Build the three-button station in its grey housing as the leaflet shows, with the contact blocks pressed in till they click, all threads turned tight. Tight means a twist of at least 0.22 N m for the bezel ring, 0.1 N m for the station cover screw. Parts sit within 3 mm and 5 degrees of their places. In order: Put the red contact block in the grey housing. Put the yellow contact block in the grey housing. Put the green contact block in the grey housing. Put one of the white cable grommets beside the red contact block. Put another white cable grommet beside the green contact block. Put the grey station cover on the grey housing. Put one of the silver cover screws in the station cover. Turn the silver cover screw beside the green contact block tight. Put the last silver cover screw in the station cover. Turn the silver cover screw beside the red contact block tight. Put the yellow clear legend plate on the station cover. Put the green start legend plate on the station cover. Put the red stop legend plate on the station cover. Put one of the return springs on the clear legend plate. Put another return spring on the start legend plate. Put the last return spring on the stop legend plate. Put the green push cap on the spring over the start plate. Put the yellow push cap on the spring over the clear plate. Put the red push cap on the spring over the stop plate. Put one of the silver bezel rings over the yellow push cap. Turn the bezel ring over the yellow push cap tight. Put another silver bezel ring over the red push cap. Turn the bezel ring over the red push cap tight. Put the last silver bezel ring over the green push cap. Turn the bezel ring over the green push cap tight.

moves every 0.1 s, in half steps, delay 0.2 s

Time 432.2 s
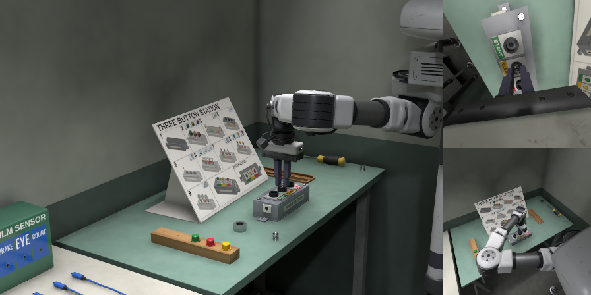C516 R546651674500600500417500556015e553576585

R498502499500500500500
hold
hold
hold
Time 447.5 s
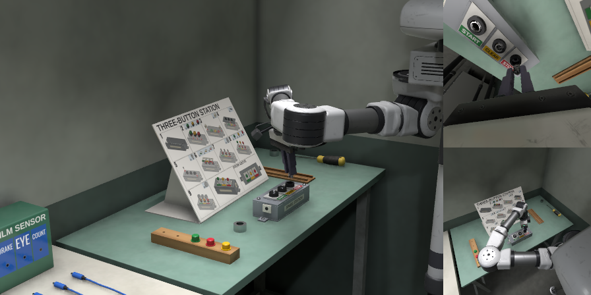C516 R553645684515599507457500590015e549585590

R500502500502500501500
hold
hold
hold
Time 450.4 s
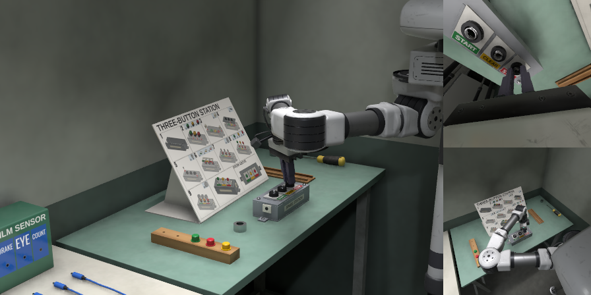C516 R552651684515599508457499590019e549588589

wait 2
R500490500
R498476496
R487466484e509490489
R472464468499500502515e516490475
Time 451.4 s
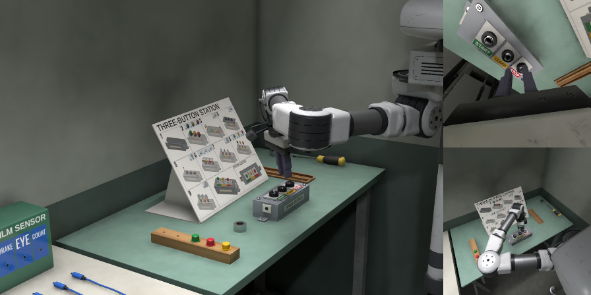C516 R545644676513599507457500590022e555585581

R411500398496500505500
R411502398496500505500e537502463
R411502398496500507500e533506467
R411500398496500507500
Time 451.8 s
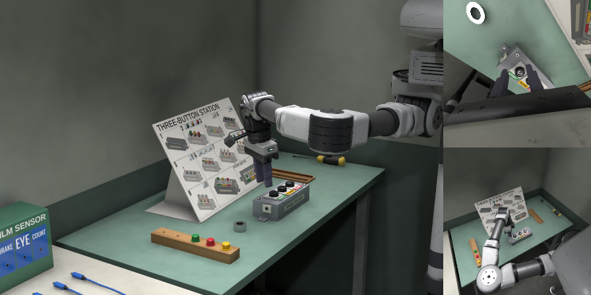C516 R527644655510599505457500590037e564584571

R411498398496500507500
R411502398496500505500
R409502397496500505500
R411502398496500507500
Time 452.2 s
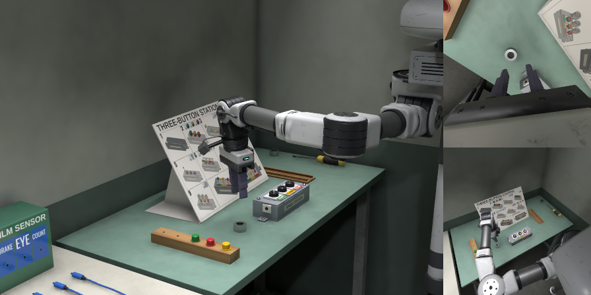C516 R509644634506600503457500590037e568585567

R417504403496500507500
R423508414496500507500
R441524437
R461540459
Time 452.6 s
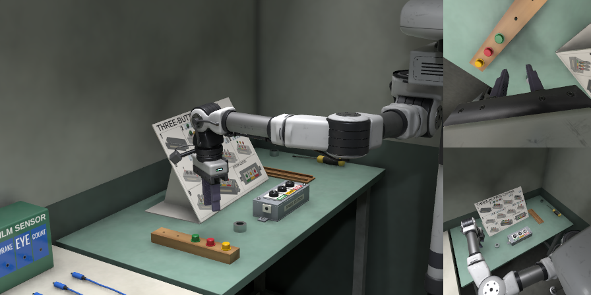C516 R492644613502600501457500590037e568585567

R481540482
R494528495
R499514502
hold
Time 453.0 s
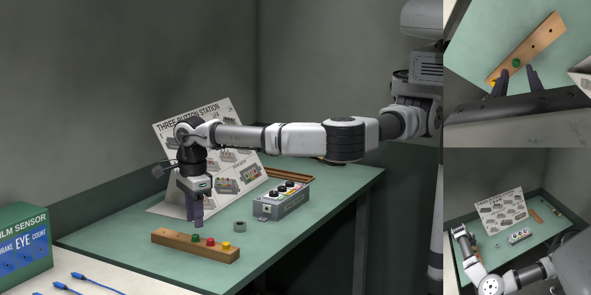C516 R485651606501600500457500590037e567588568

hold
hold
hold
R501512498
R501524498
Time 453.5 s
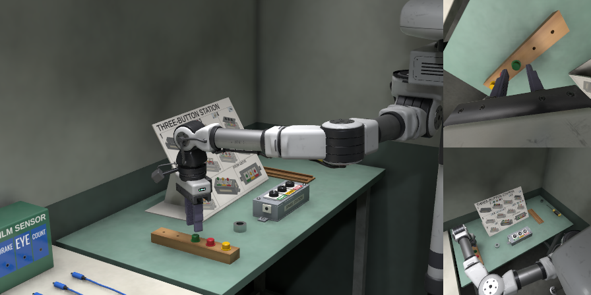C516 R485652606500600500457500590037e567589568

R501532498
R501530498
R500524500
R500516500
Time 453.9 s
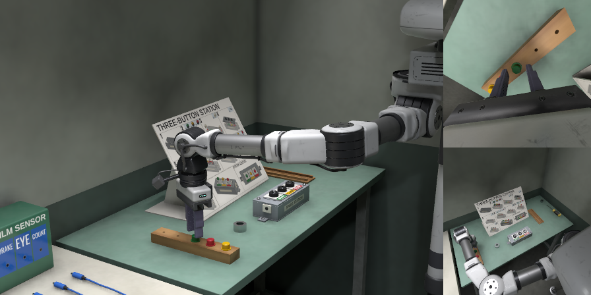C516 R485658605501600500457500590037e567591568

hold
hold
R500500500499500502477
hold
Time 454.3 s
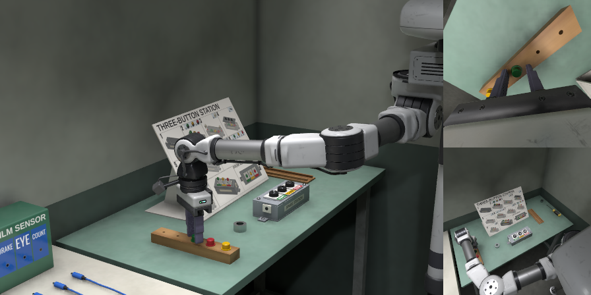C516 R485660605500600500457500590037e567592568

hold
hold
hold
hold
hold
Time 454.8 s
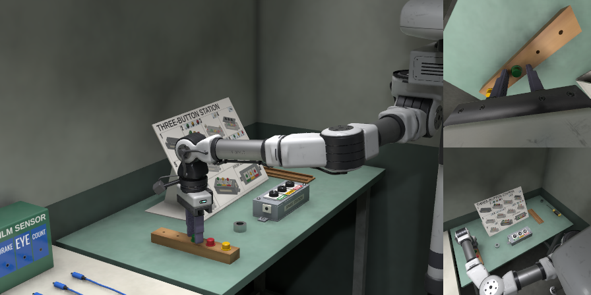C516 R485660606500600500457500590037e567592568

hold
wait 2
R500486500
R500468500e501490498
R505432504
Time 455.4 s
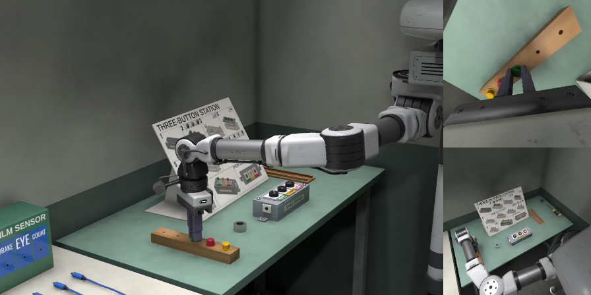C516 R485660606500600500457500590018e567592568

R512408513
R533408536
R555432559
R575464582
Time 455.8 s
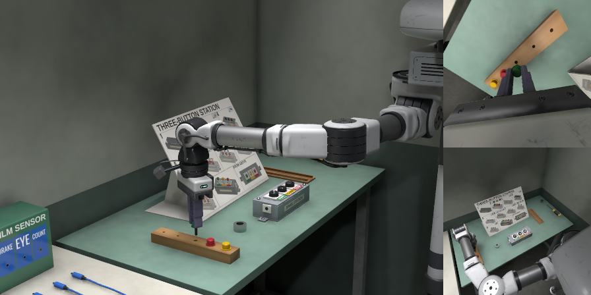C516 R487645607499600500457500590018e568584567

R589488593
R595500601e507498495
R595500604e495504503
R595500604e487500510
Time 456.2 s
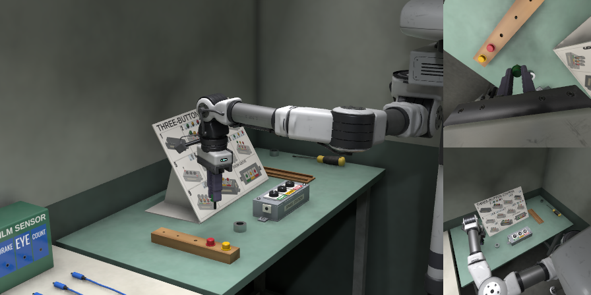C516 R502639624499600499457500590018e571581565

R595500604
R597502603
R594500600
R581500590
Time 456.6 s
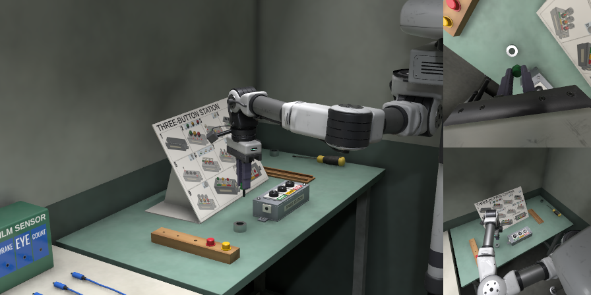C516 R524639648499600499457500590018e567579568

R567502575
R544508547
R522514524
R506518508
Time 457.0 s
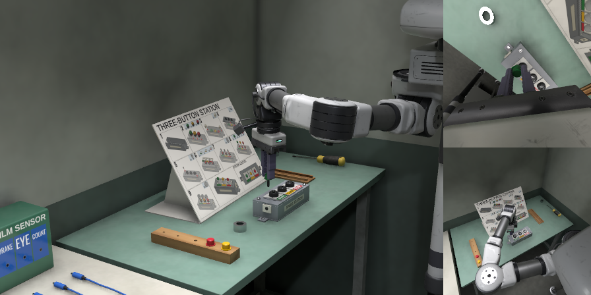C516 R537639662500600500457500590018e560578576

R502516504
R500510500502500501500
hold
hold
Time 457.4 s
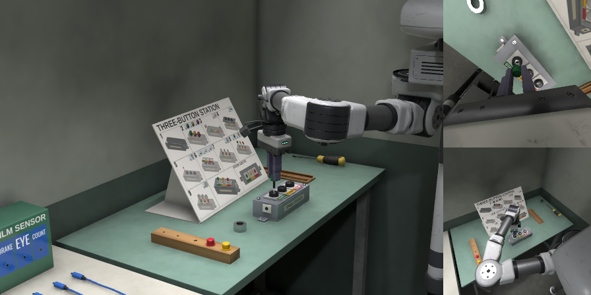C516 R539642664500600500457500590018e559579576

hold
hold
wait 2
R500508500
R500518500
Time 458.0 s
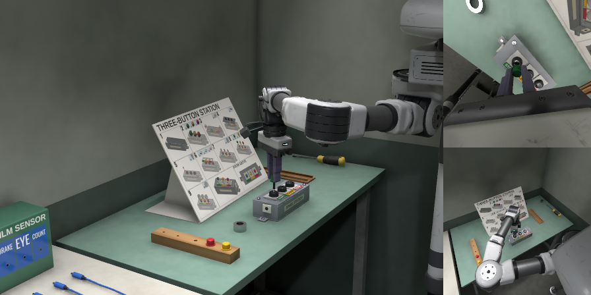C516 R539642664499600500457499590018e560579576

R500524500500500497500
R500524500
R500516500
R499508502
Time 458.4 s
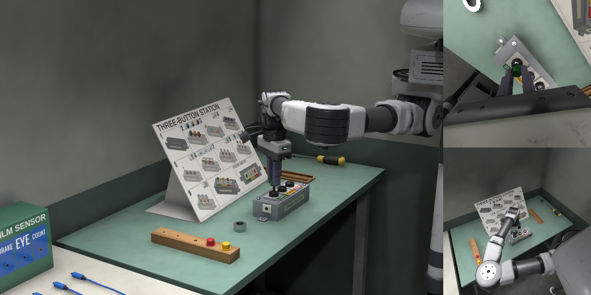C516 R539646664501600500457500590018e559581576

R499504502
R500504500
R500504500
R500504500
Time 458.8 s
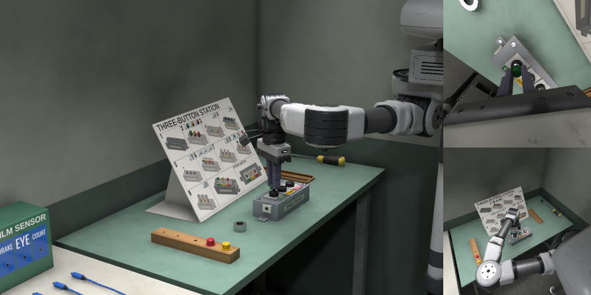C516 R539648664501600500457500590018e559582576

R500504500
R500504500
hold
hold
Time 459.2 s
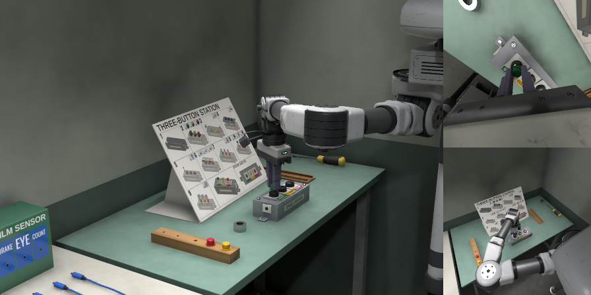C516 R539649664501600500457500590018e559582576

hold
R500504500
R498506499500500500510
R498506499500500500507
hold
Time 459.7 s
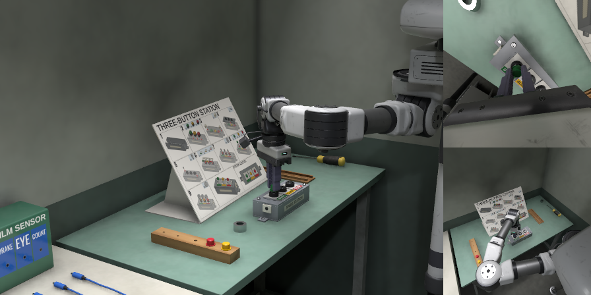C516 R539649664501600500457500590018e559583576

hold
hold
hold
hold
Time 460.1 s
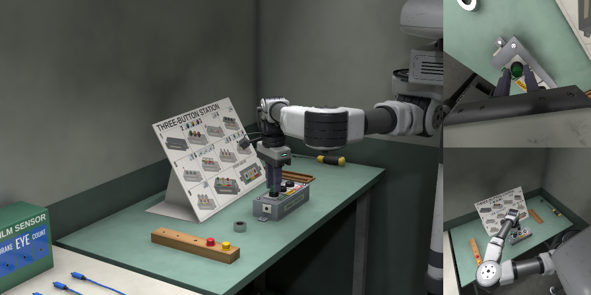C516 R539650664501600500457500590025e559583576

hold
R500488500
R501478498
R496474489
R488480477500500500512
R470488446e536502460
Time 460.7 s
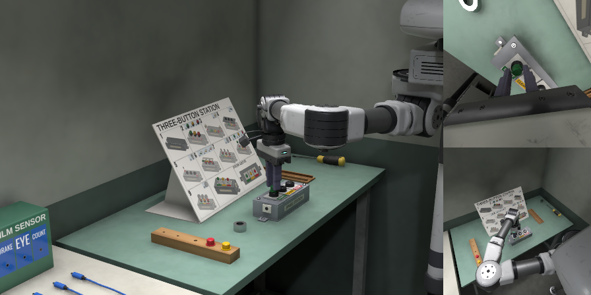C516 R539647664500600500457500590025e560581576

R457496414e554508446
R444500387e567512436
R437500376
R435502372
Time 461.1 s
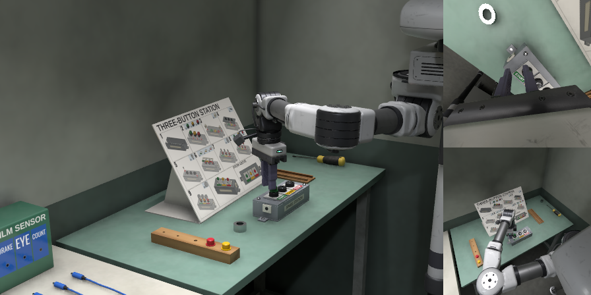C516 R531645647500600500457500590037e569582566

R437502370
R435500369
R434500371
R436500375
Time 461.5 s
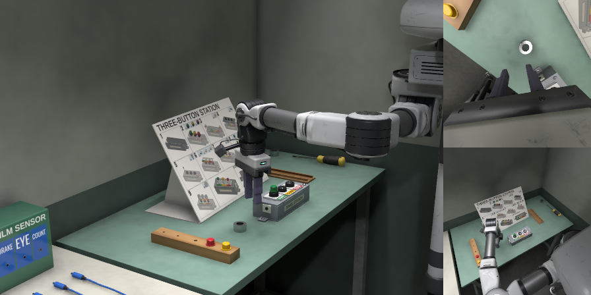C516 R519645624501600500457500590037e581583557

R440504382e515510492
R454520409e507520495
R468534439
R483536470
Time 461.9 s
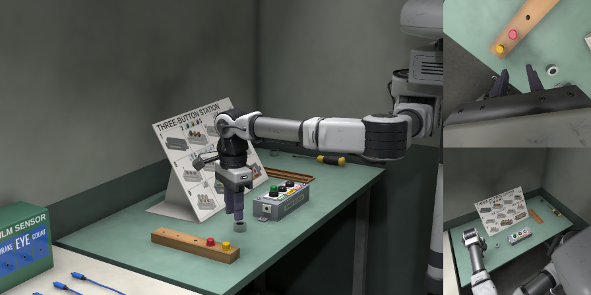C516 R507646599501600500457500590037e585585555

R493530489
hold
R500504503
R502500501
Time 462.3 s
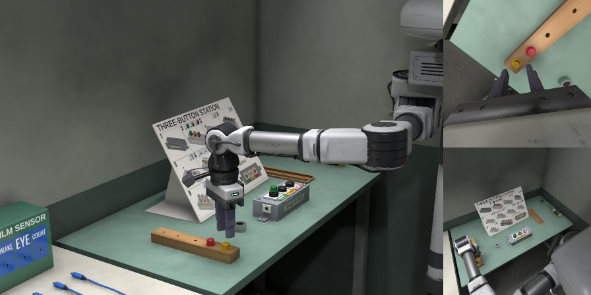C516 R504652593501600500457500590037e585588555

hold
hold
hold
R500512497
R501524496
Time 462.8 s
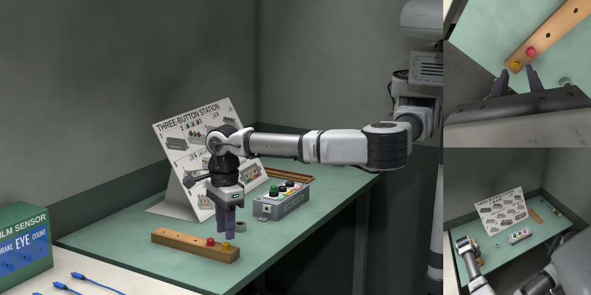C516 R504652593500600500457500590037e585588555

R503534497
R501532498
R500524500
R500514500
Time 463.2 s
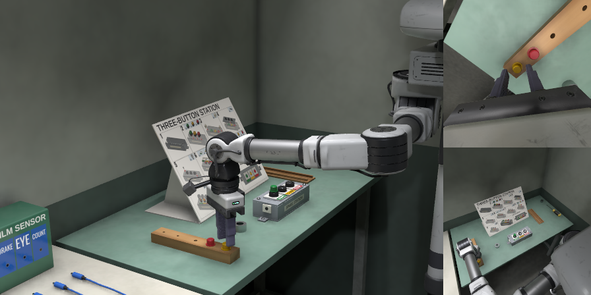C516 R504658593501600500457500590037e585591555

hold
hold
R500500500500500500477
hold
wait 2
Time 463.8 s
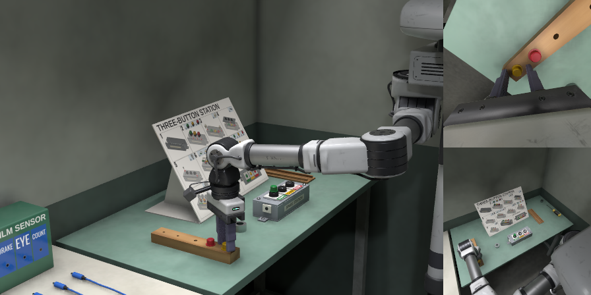C516 R504660593500600500457500590037e585591555

hold
hold
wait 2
R500488500
R500470500
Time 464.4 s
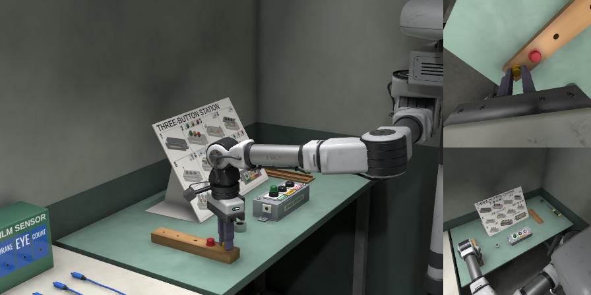C516 R504660593500600500457500590018e585591555

R502438504
R507410514
R519398537
R532408561
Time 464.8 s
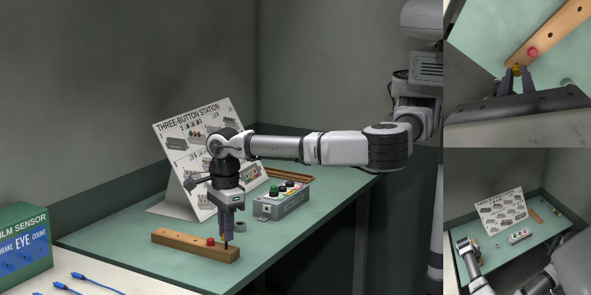C516 R505648594500600500457500590018e586586555

R547440590500500500500
R555470609e487484510
R561492617
R561498620
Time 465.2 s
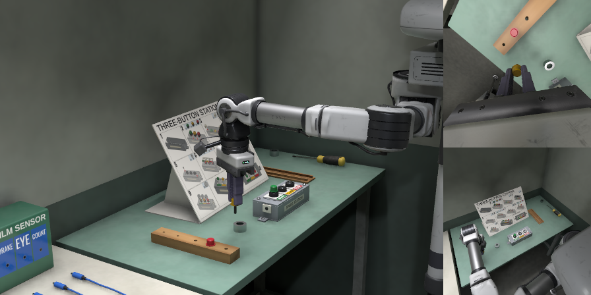C516 R515635614500600500457500590018e585578556

R561500620
R561500620
R562500618
R562500618
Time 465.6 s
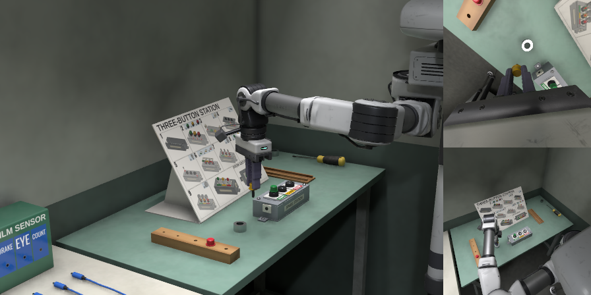C516 R526635635500600499457500590018e577575561

R561500617e434494557
R559500616
R556502607
R547506593
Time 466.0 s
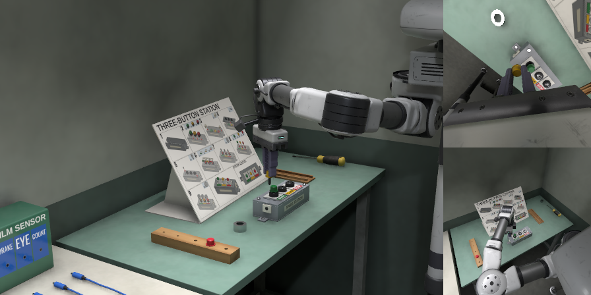C516 R538635659500600500457500590018e564573573

R532522564
R519536537
R508536515
R502526504
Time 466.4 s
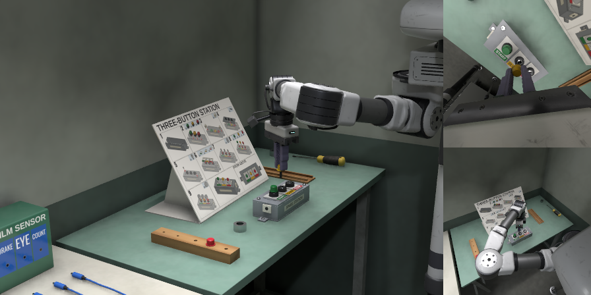C516 R546640674500600500457500590018e555573584

hold
R500504500
hold
hold
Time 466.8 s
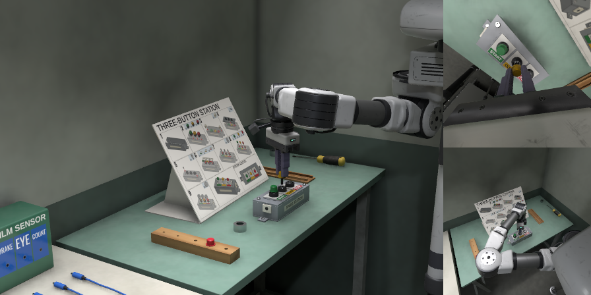C516 R546642674500600500457500590018e554574585

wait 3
R500508500
R500518500
R500524500
R500522500
R500514500
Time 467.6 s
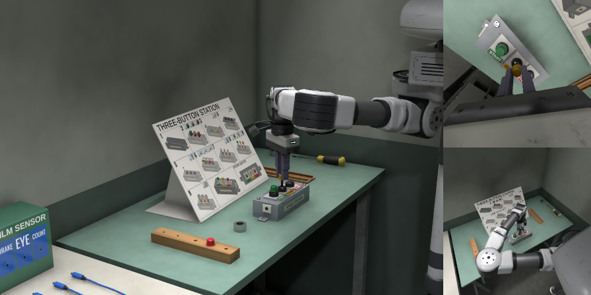C516 R546645674500600500457500590018e554576585

R500508500500500497500
R500504500
R500504500500500500500
R500504500
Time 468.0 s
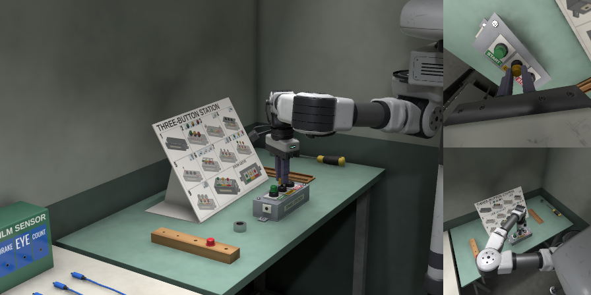C516 R546647674501600500457501590018e553577585

R500504500
R500504500
hold
R500502500
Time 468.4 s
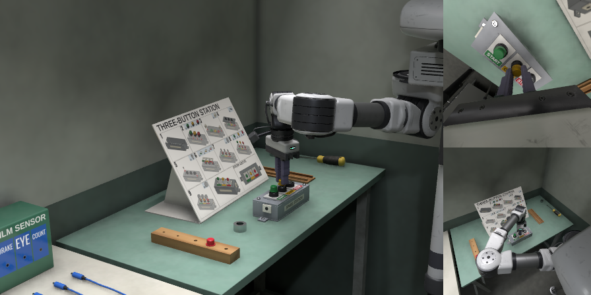C516 R546648674501600500457500590018e553577585

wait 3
R500504500
R500506500500500500510
R500506500500500500507
hold
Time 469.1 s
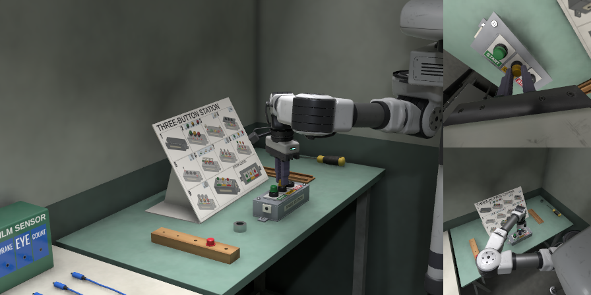C516 R546649674501600500457500590018e553578585

hold
hold
hold
hold
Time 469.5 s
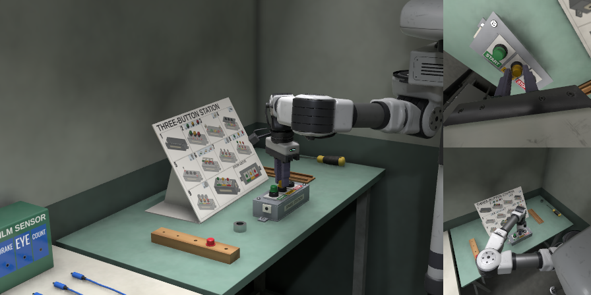C516 R546650674501600500457500590025e553578585

hold
R500486500
R498472499
R492458488
R481456473500500500512e521486476
R460468445e535496456
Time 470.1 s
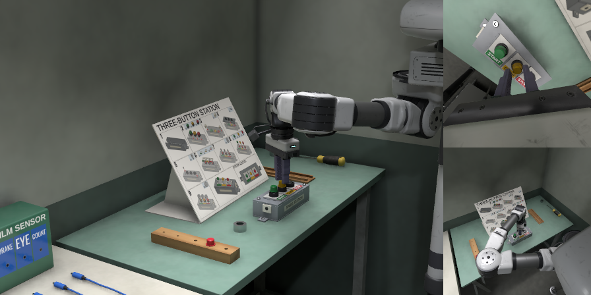C516 R545643673501600500457500590025e554575584

R442488420e548504441
R429498398e558510431
R424500389
R421500386
